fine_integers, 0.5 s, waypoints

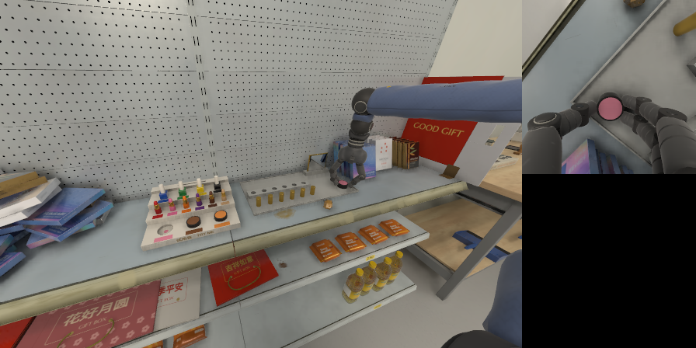R 688 -621 33, 3 2 -100, 76 65 4, 37, tips 0 -30 176, 15 30 178, -15 29 177. Base. Head -18 28. Camera 141 -36 452, 84 -27 -47, -31 -95 0
68761,-62130,3267,13030,28381,551,3728,0,-3015,17562,1517,2982,17782,-1517,2945,17724,0,0,0,-3157,4873

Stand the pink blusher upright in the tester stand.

68805,-62110,3795,13028,28378,556,2233,0,-2446,17486,1517,2452,17675,-1517,2501,17654,-4,16,0,-3150,4873
